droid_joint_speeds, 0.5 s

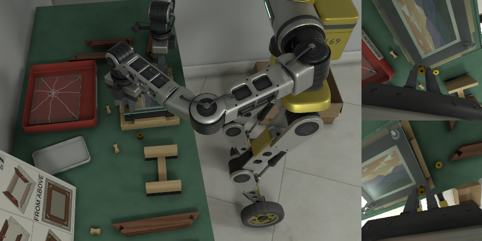R joints 98 21 -105 97 -84 77 -99, 427 -45 934, 0 0 -100, -11 -99 0, 19. L joints 77 25 -74 72 -104 97 100, 538 140 935, 0 0 -100, -81 58 0, 19. Torso joints 417. Base. Camera 424 892 1834, -4 -61 -80, -100 6 0

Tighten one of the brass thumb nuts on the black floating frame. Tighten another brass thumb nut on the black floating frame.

[0.07, -0.02, -0.09, 0.00, 0.06, -0.08, 2.22, 1.00, 0.07, 0.02, -0.13, 0.00, 0.09, -0.07, -2.20, 1.00, 0.000, 0.000, 0.000, 0.000]
